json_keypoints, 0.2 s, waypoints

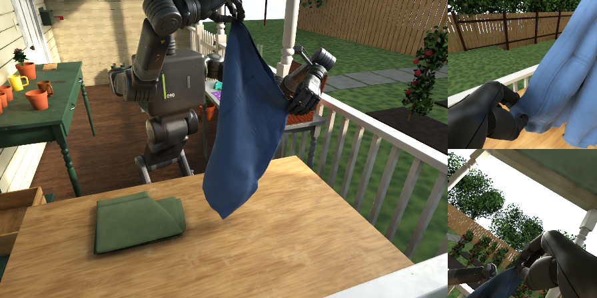R 518 -24 674, -5 83 -56, -4 56 83, 0, tips 13 46 121, 21 55 125, 3 56 125, -12 50 122, -28 52 110. L 574 182 384, -23 -56 -80, -84 53 -13, 0, tips 15 -48 121, 23 -59 127, 5 -58 125, -13 -50 122, -27 -53 109. Base. Camera 1219 -529 756, -72 49 -50, 56 83 0
{"right": {"points": [524.0, -123.0, 741.3, 518.9, -29.5, 665.5, 518.1, -18.3, 682.0], "thumb": [13.4, 45.7, 121.5], "index": [21.2, 55.1, 125.3], "middle": [2.7, 55.5, 125.2], "ring": [-12.2, 49.6, 121.7], "little": [-27.6, 51.6, 109.6]}, "left": {"points": [601.7, 248.8, 479.5, 565.3, 187.0, 382.8, 582.0, 176.4, 385.3], "thumb": [15.1, -48.4, 120.8], "index": [23.3, -59.0, 126.7], "middle": [4.5, -58.1, 125.5], "ring": [-12.5, -49.9, 121.6], "little": [-27.5, -52.7, 109.1]}, "base": [0.0, 0.0, 0.000]}

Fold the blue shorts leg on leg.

{"right": {"points": [522.1, -139.8, 733.7, 516.2, -47.6, 656.5, 515.6, -36.1, 672.8], "thumb": [19.8, 76.0, 103.1], "index": [19.5, 33.2, 114.6], "middle": [4.4, 44.7, 119.9], "ring": [-12.2, 49.5, 121.7], "little": [-27.5, 51.6, 109.6]}, "left": {"points": [588.6, 265.4, 501.6, 561.8, 203.8, 401.7, 578.8, 194.0, 405.1], "thumb": [20.1, -76.3, 103.8], "index": [19.0, -33.1, 114.5], "middle": [4.7, -46.9, 119.8], "ring": [-12.5, -49.8, 121.6], "little": [-27.4, -53.4, 109.1]}}
